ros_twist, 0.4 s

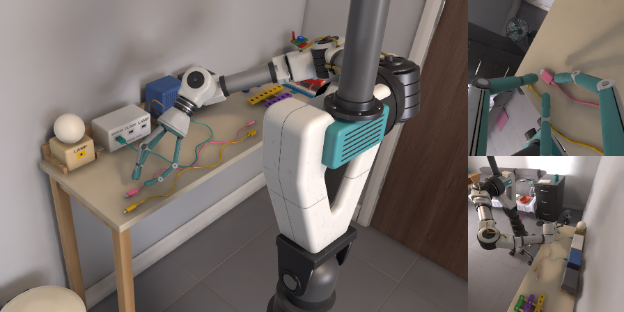R 526 46 39, -9 72 -69, 9 -69 -72, 29, tips 0 -21 200, 18 11 200, -19 10 199. Base. Camera -318 578 831, 56 -59 -58, -68 -73 8

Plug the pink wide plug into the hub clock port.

twist: {linear: {x: -0.004, y: 0.036, z: -0.056}, angular: {x: 0.00, y: 0.00, z: 0.02}}
gripper: {position: 0.029}
thumb: {thumb_x: 0.000, thumb_y: 0.000, thumb_z: 0.000}
index: {index_x: 0.000, index_y: 0.000, index_z: 0.000}
middle: {middle_x: 0.000, middle_y: 0.000, middle_z: 0.000}
cmd_vel: {linear: {x: 0.000, y: 0.000}, angular: {z: 0.000}}
